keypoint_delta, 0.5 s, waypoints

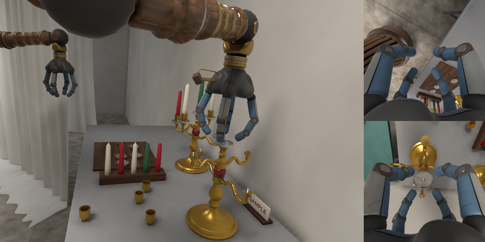R 138 168 612, -1 100 1, 32 -1 95, 68, tips 0 -44 179, 44 1 179, 0 44 179, -44 0 179. L -630 209 1193, 0 100 0, -5 0 100, 59, tips 0 40 179, 39 0 179, 0 -39 179, -39 0 179. Camera 468, 3 24 97, 99 -11 0

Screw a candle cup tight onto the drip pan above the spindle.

R408512501526499488470500507t500500500i500500500m500500500r499500501 L499500500501500495500499504t500501500i500500500m500500500r500500500
